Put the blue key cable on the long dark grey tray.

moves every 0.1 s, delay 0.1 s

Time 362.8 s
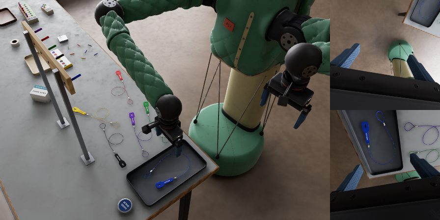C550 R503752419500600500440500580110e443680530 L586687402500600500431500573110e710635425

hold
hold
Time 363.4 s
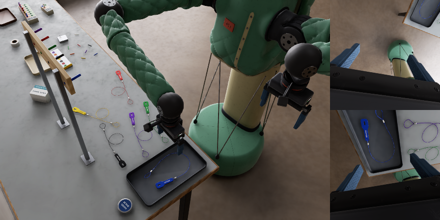C550 R504752419500600500440500580110e443680530 L586688402500600500431500573110e710635425

hold
hold
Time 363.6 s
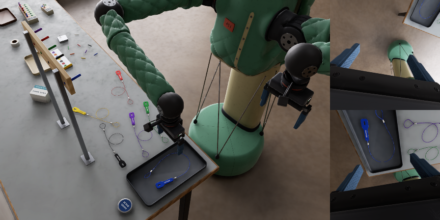C550 R503752419500600500440500580110e443680530 L586688402500600500431500573110e710635425

hold
hold
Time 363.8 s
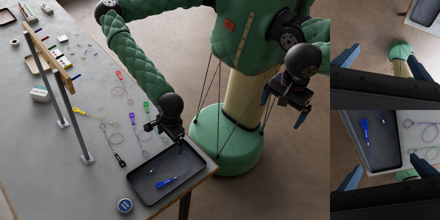C550 R503752419500600500440500580110e443680530 L586688401500600500431500573110e710635425

done
